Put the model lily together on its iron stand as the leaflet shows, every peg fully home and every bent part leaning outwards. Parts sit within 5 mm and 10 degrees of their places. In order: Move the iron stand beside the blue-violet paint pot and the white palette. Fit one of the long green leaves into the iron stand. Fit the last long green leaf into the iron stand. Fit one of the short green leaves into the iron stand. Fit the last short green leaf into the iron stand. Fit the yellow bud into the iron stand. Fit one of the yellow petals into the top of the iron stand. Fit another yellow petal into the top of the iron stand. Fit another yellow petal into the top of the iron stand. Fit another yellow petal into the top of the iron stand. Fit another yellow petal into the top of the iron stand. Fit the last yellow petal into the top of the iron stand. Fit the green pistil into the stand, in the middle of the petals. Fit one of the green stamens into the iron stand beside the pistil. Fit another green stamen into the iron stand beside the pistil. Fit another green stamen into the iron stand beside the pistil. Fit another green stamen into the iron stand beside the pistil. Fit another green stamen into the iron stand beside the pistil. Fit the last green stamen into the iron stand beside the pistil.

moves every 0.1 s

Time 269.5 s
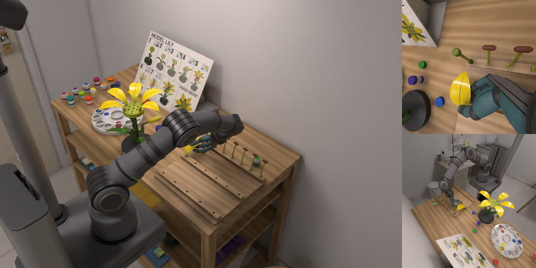C539 R486735521407536508536586535018t513525604i518555606m503555605e479656452

R492501504
hold
hold
hold
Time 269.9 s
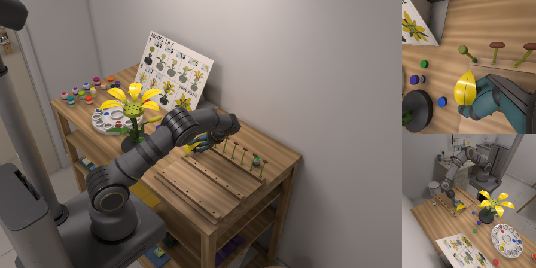C539 R484735523407536508536586535018t513525604i518555606m503555605e478656453

hold
Rt500507500i500495499m500495499
Rt501511497i500493498m500493497
Rt501512497i500493498m500493497
Rt501512496i500493498m501493497
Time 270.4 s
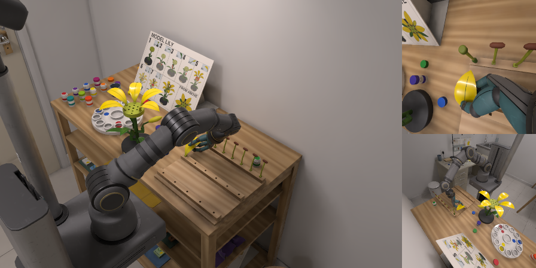C539 R484735522407536508536586535002t514534603i518548604m503548602e478656453

R500500500t501510496i500493497m501494496
Rt501512495m501494496
Ri499493497m500494496
Rm500494497
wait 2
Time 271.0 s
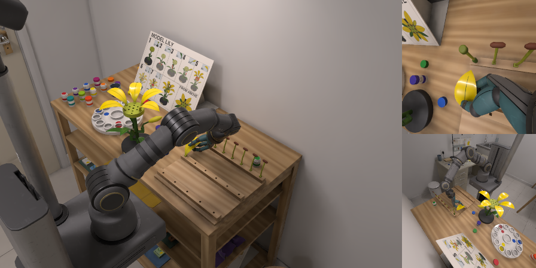C539 R484735523407536508536586535000t514535602i518547603m504547601e478656453

R500491499502500499500
R499481498503499497500
R496472495504497496500
R493467492505493496500
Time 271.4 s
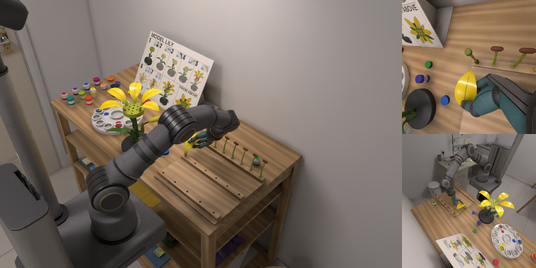C539 R483730522408538507538584538000t514535602i518547604m504547601e477652451

R488468487507485495500e490478484
R483470481510477493500
R477474476511470491500
R474478472512466489500
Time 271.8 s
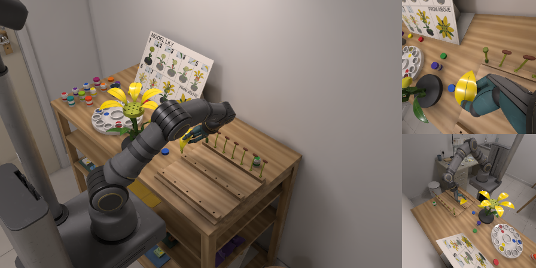C539 R478721516412546490534576555000t514535602i518547604m504547601e473645446

R473481470511463488500
R474483470510461488500
R475484471508461488500
R476484472507460488500
